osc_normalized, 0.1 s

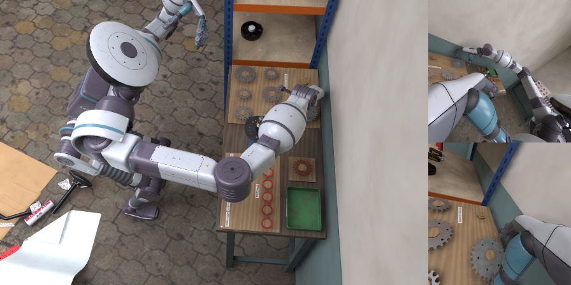R 832 180 871, 0 0 -100, 59 81 0, 103, tips 21 -4 153, 34 120 155, 9 120 155. L 296 269 1151, -40 -86 -32, -92 35 20, 119, tips 21 14 152, 30 -130 154, 6 -130 154. Base. Camera 604 -827 2341, -9 47 -88, 99 14 -2

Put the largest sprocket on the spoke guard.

[0.002, 0.026, -0.032, 0.000, 0.000, 0.000, -0.74, 0.000, 0.000, 0.000, 0.000, 0.000, 0.000, 0.000, 0.000, 0.000, 0.000, 0.000, 0.000, 0.000, 0.000, 0.000, -1.00, 0.000, 0.000, 0.000, 0.000, 0.000, 0.000, 0.000, 0.000, 0.000, 0.000, 0.000, 0.000]
